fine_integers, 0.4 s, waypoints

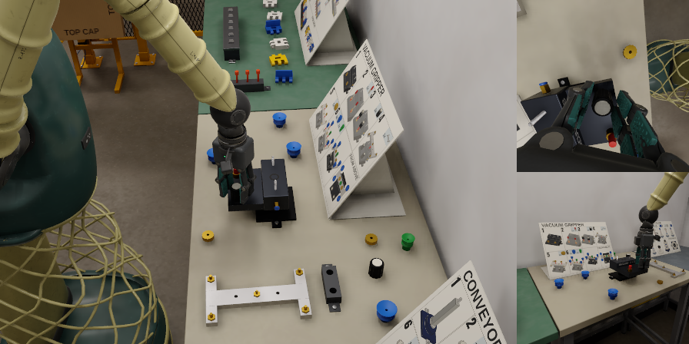R 575 -87 99, 0 0 -100, -92 38 0, 42. Camera 728 -1095 1017, -7 76 -65, 100 7 -3
57491,-8673,9910,-17427,26102,-2,4188

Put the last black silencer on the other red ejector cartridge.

57945,-8954,12756,-19999,24199,5,5185
